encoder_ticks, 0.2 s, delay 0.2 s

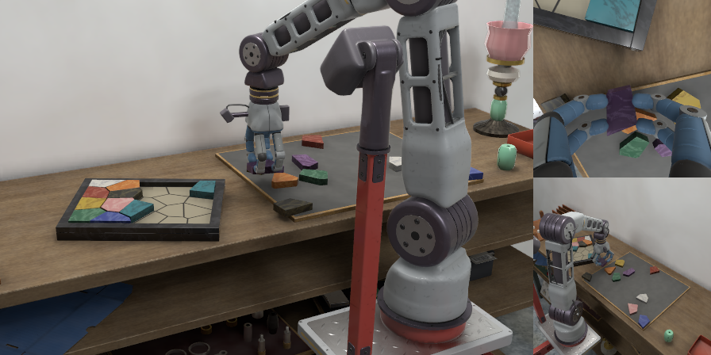R joints -23 3 119 0 58 35, 686 158 59, 0 0 -100, 98 -20 0, 29, tips 19 -24 130, 18 20 130, -18 26 129, -18 -27 130. Torso joints 176. Camera -587 785 620, 83 -41 -38, -44 -90 1
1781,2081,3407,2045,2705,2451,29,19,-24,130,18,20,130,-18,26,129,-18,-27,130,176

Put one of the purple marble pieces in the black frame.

1653,2115,3366,2048,2709,2778,14,19,-16,125,18,4,122,-18,11,123,-18,-11,124,176
